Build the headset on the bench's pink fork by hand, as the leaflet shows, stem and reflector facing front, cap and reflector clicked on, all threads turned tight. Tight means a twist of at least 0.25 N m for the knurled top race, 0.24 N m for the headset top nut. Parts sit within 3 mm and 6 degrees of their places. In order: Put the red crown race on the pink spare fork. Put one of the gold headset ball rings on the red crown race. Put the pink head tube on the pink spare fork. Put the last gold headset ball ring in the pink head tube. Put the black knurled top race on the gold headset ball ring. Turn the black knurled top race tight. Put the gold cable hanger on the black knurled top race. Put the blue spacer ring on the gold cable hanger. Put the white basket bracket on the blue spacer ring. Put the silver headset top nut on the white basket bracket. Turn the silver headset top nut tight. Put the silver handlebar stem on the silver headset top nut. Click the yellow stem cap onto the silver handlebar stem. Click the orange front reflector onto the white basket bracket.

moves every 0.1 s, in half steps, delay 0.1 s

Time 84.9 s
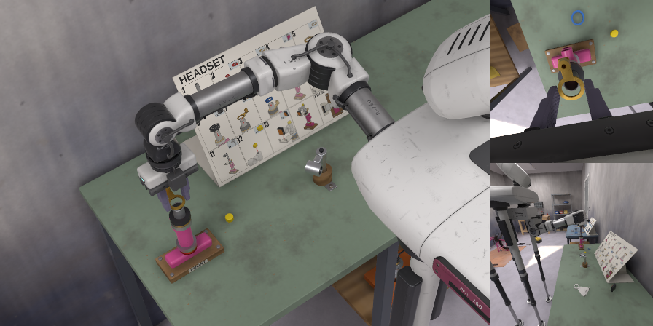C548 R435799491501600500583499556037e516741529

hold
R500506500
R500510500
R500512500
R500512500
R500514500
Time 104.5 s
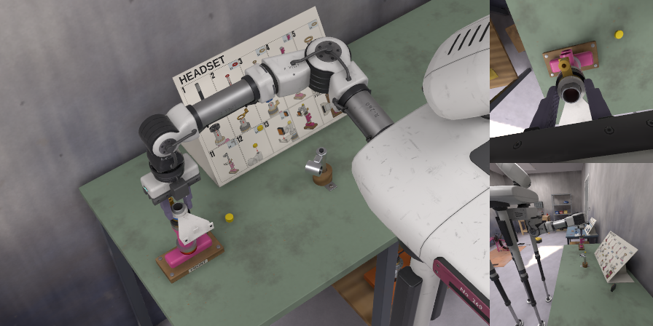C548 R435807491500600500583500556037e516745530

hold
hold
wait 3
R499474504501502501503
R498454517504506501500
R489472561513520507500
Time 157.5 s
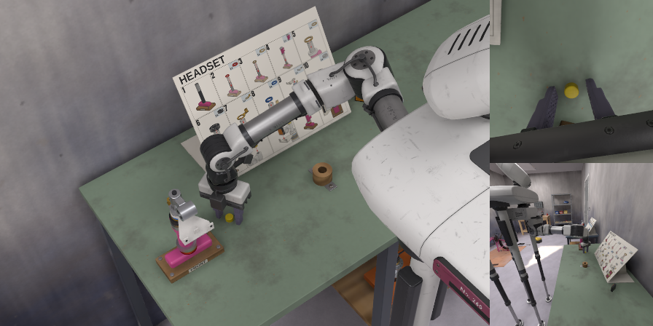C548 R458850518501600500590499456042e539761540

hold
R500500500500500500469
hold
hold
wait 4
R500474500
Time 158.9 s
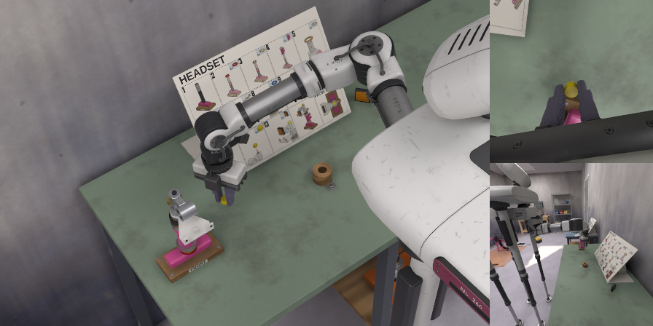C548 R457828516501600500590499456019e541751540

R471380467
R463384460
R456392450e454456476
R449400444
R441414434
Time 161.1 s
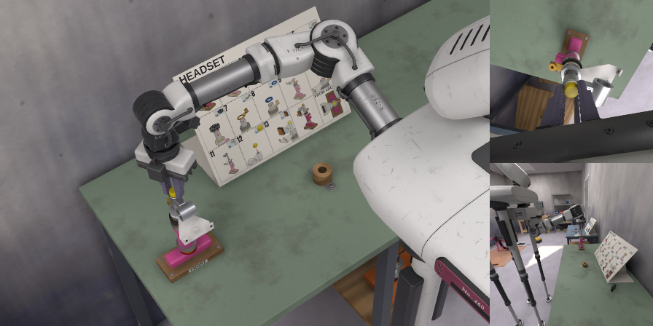C548 R435791491500600501590501456019e518731526

R500524500
hold
R500522500
R500510500
R500498500
R500496500
hold
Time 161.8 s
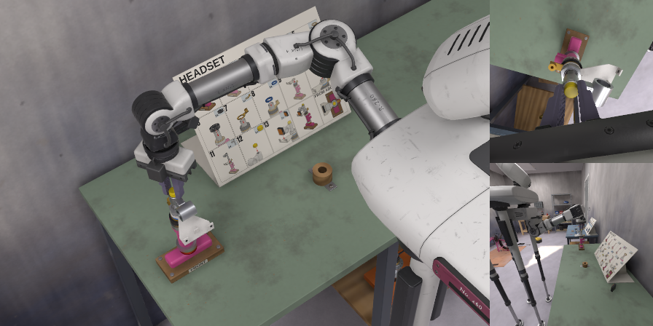C548 R435791491501600500590500456019e518731526

hold
R500498500
R500500500500500500517
hold
hold
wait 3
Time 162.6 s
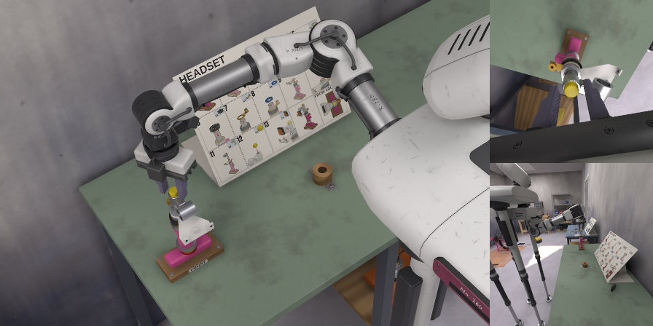C548 R435791491500600500590500456034e518731526

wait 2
R501474501
R507450507500498500500
R537452537501486499500e533510520
R567470571506472497500e565528539
R585492591506464497500e590522541
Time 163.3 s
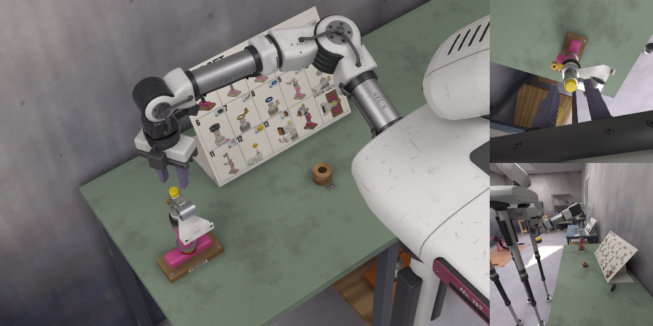C548 R438783494501600501592500461036e521730527

R591508593506462497500e600518537
R592518595507462498500
R591524596507460498500e610512521
R589528595507460498500e609512512
R588530593508462500500
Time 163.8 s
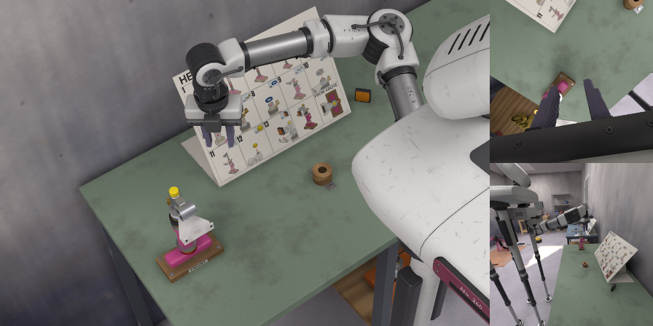C548 R462785520501600507600500495036e548736537

R588532593507462501500
R588534593506462500500
R588536593506462500500
R586536592507462501500
R585538591509464503500
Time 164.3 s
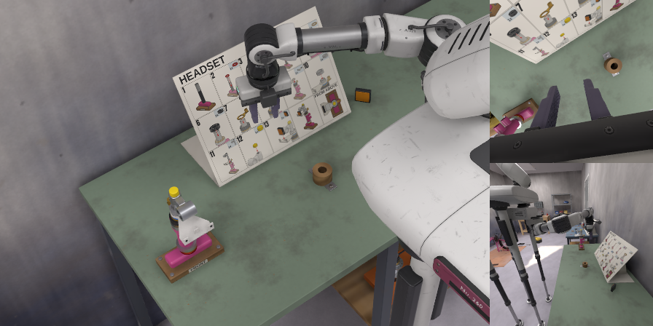C548 R485794547496599512595500531036e577744538

R585540591507464504500
R585542591506462503500
R585544591506462503500e563550474
R583546589506462503500
R582546588506464503500
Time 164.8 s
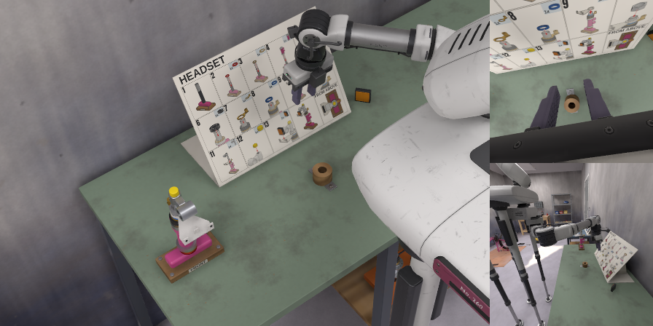C548 R506804569489598515581500559036e599756532

R582548588506464505500
R582552585506464505500
R582554585504464504500
R578558584504464504500
R575564581504466504500
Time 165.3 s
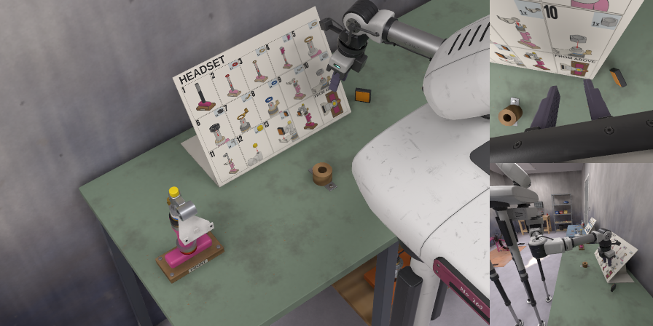C548 R530819596478597513553501585036e608767527

R567568571504470504500
R547562549503478503500
R525548526501488501500
R509526511
hold
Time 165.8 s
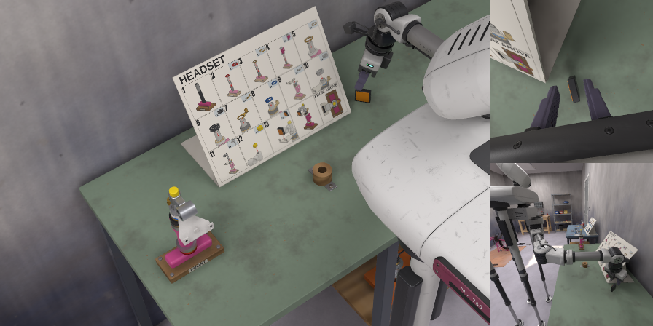C548 R545835613472596509532501595036e604777528

hold
hold
hold
hold
R500502500500498500500
R500508497
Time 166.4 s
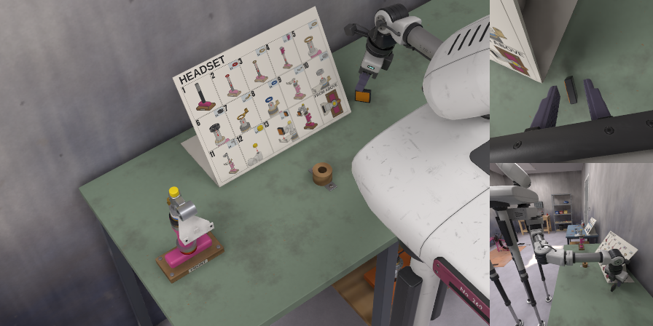C548 R545836613472596509532500595036e604777528

R500510497
R500510497500498500500
R500510497
R500512497
R501512499
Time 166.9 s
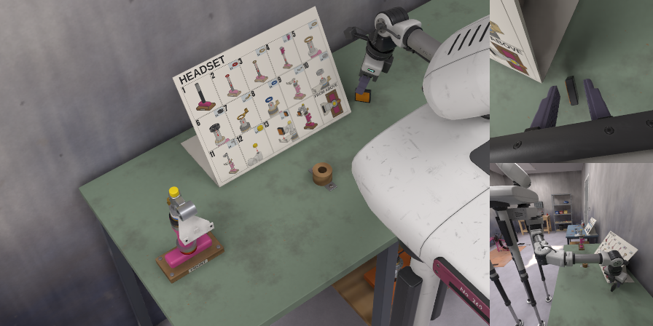C548 R545838612472596509530500595036e604779528

R501512499500498500500
R501512499
R500512500
R500510500
R500510500
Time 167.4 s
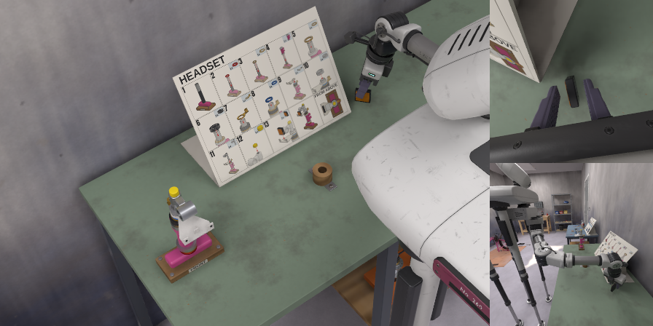C548 R545842612472596508530500596036e604780528

R500510500
R500508500
hold
hold
hold
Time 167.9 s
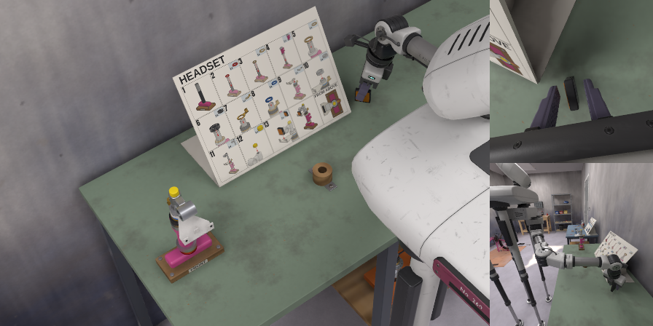C548 R545844612472596508530500596036e603781528

R500498500500500500464
hold
hold
hold
hold
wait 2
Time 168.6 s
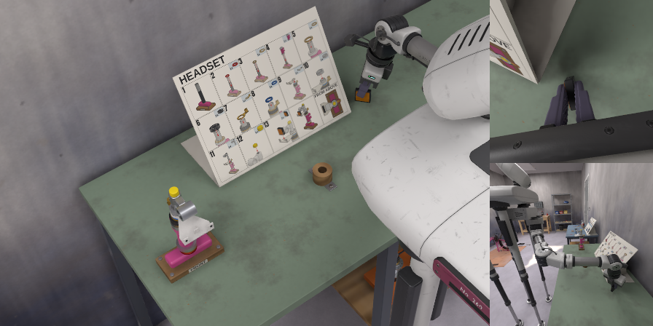C548 R545843612472596508530500596011e603781528

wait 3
R500478500
R500454494
R502442463500502500500
R505446428
R508466401e573500440
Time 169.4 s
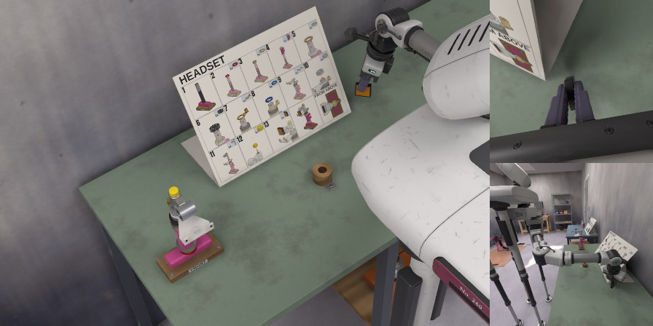C548 R545836609472596509530500595011e607777526

R508490387499502501500
R505514387
R505534398
R504546438
R501550476
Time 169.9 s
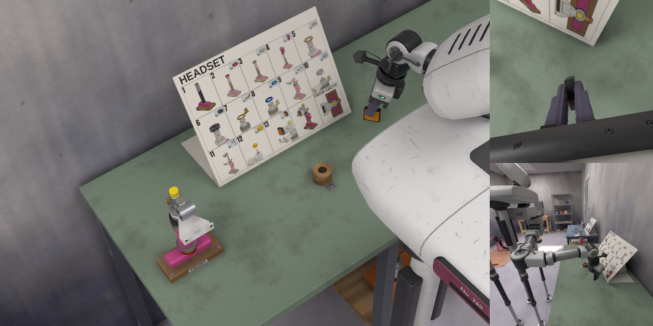C548 R548835581472596509532500595011e625780509

R498542496
R500528500
R500514500
hold
hold
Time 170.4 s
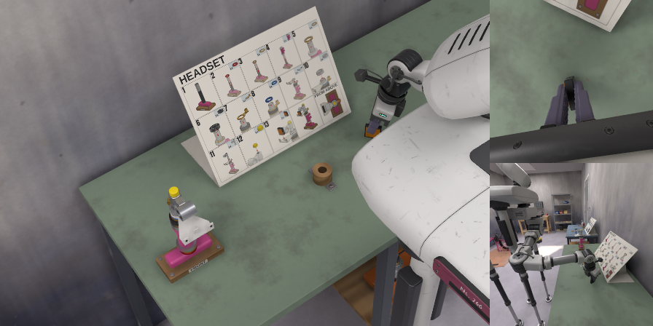C548 R548844578472596509531501595011e626784507

R500500500500500500517
hold
hold
hold
hold
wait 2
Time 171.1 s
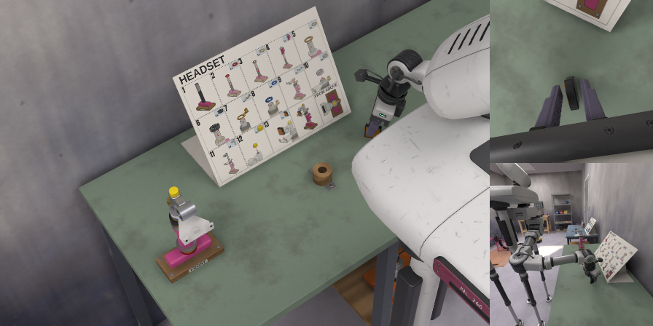C548 R548844578472596509531501595028e626784507

hold
R500486500500486497536
R501474499500470494500
R501474496500446489500
R501478496498426484500
R503482497499414483500
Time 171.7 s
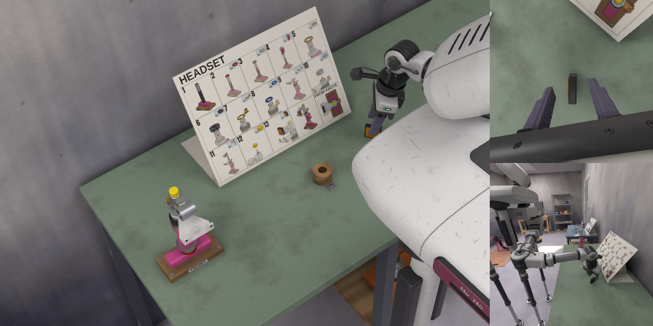C548 R549839577476597500501500600056e625780510

R504484498504410484500e476474532
R504488498507410484500
R503492500511410486500
R504494501512412487500
R504498501512420490500
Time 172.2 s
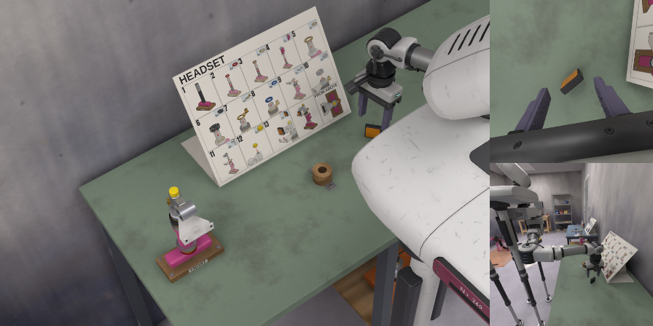C548 R549836577493600493432500573064e618772519

R502504504510438493500
R500510503506460497500
R500508500504480498500
hold
R500500500500500500500
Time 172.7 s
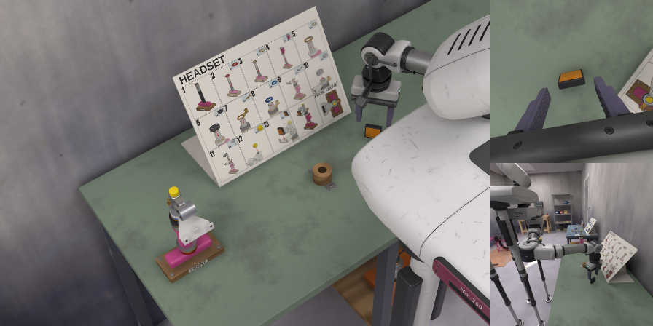C548 R550837577500600500405500532064e617769519

hold
hold
R500504500
R500510500
R500512500
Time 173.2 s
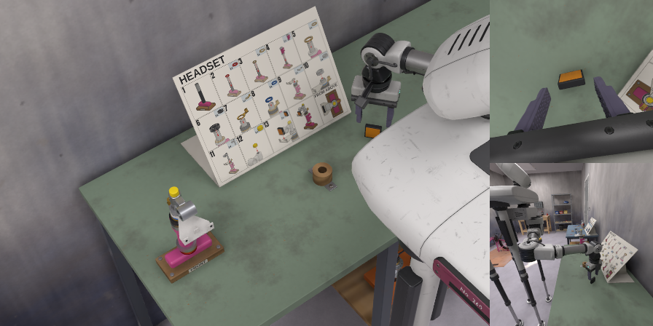C548 R550837577500600500405500532064e617769519

R500512500
R500512500
R500512500
R500512500500498500500
R499512499
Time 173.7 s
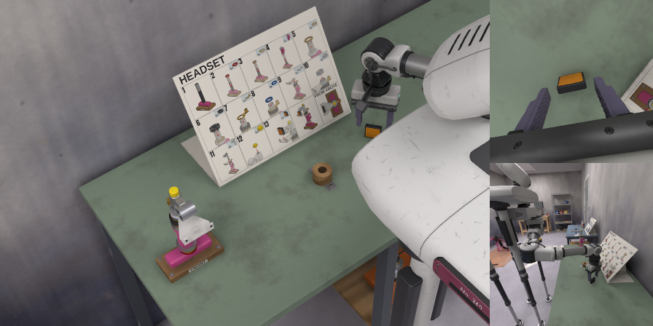C548 R550841577500600500405500532064e617771519

R499510499
R500510500
R501512501
R500512500
hold
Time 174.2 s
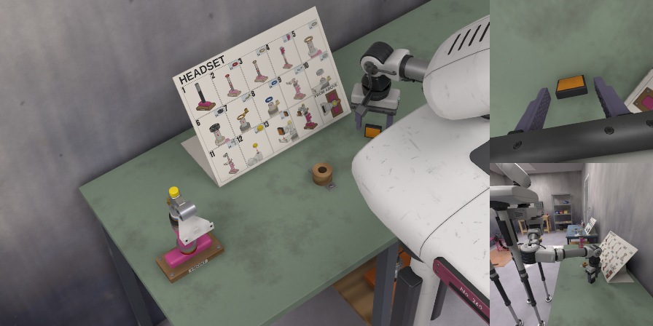C548 R550844577500600500405500531064e617772519

R500502500
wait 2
R500500500500500500460
R500500500500500500460
R500500500500500500460
hold
R500500500500500500460
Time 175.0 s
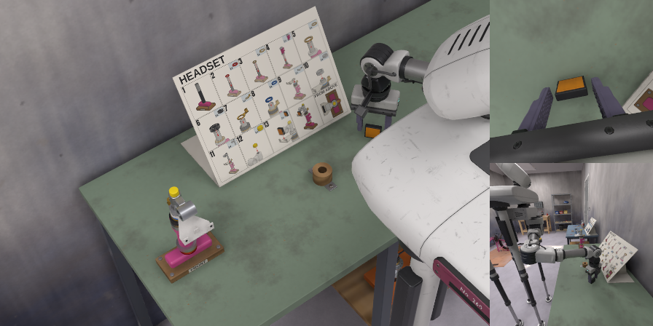C548 R550844577500600500405500531050e617772519

R500500500500500500490
R500500500500500500490
R500500500500500500490
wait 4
R500472500e501496499
R496444496e504480498
R474422475500494500500
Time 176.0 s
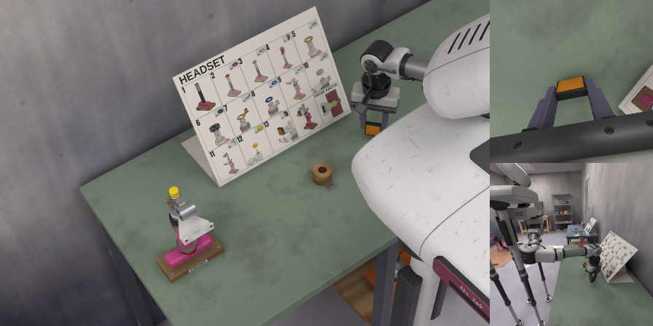C548 R550840577500600500405500531041e617772519

R450412453500488500500
R432416436500484500500
R421428426499480501500
R415436421497478500500
R414438419499480499500
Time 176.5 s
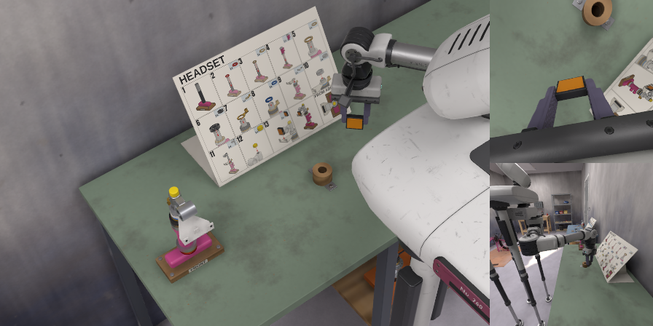C548 R534819562500600500402500517041e615761521

R413442418500480500500
R413444418499478501500
R413446418499478501500
R410448418499478501500
R408450417499478499500e415476541
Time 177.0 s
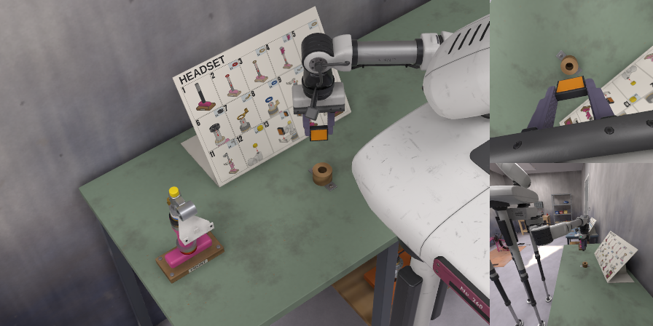C548 R511803539500600500400500497041e602752530

R410452415499478499500e408472537
R410454415499478501500
R410456415499478501500
R410458415500478500500
R408458417500478500500
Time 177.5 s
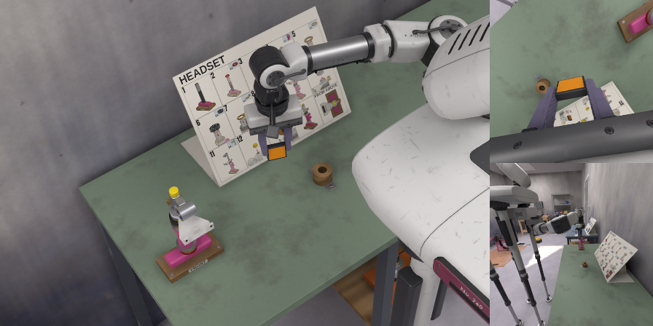C548 R486791515501600500403501476041e575743538

R408460414499478501500
R407464412499476501500
R407468412500476500500
R407474412500476500500
R405484414500478503500
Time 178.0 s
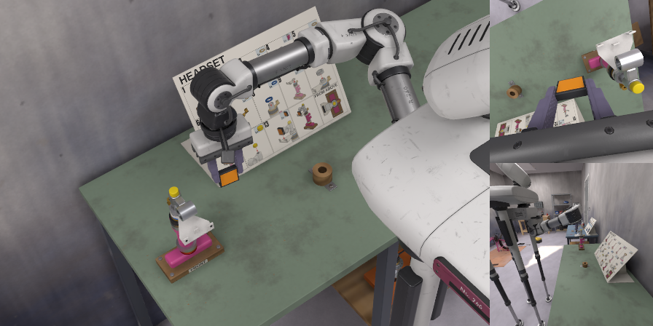C548 R462781490502600500410502456041e541734536

R411502419500480503500
R442538445499486501500
R474570475499492501500
R493574496
R501558501
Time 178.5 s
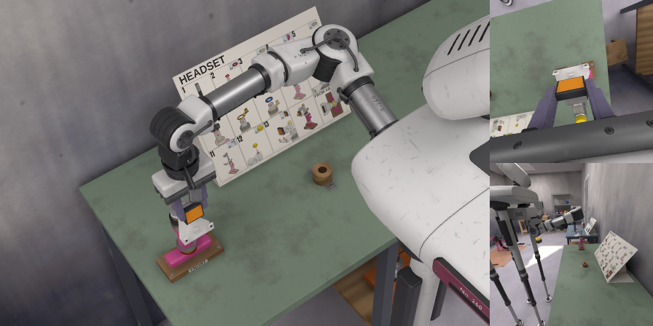C548 R446789475501600500417501444041e518736528

R501532501
hold
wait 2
R500502500
R499506501
R499510504
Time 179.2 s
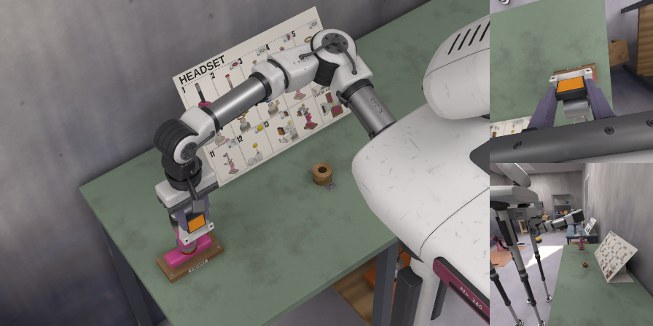C548 R446795476500600500417500444041e518740529

R499510504500498500500
R499510504
R499512501
R500512500
R501510499
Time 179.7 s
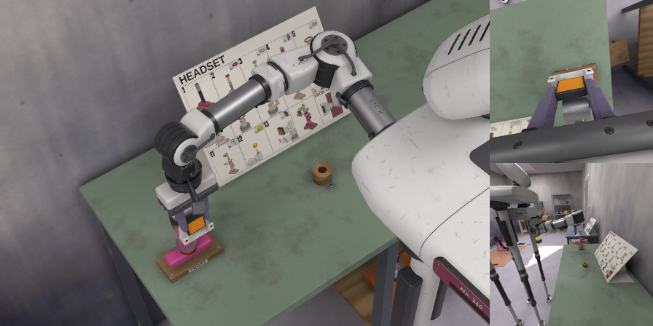C548 R446797476500600500418500443041e518741530

R500504500
hold
hold
R500508500
R500516500
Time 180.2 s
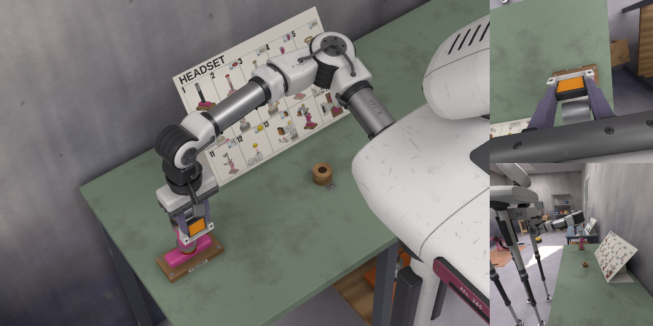C548 R446799476500600500418500443041e518742530

R500520500
R500524500
R500524500
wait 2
R500510500
R500500500
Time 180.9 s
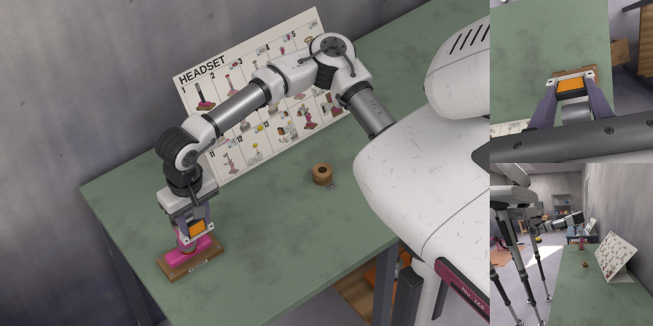C548 R446800476500600500418500443041e517743530

R500498500
hold
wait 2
R500498500500500500517
hold
hold
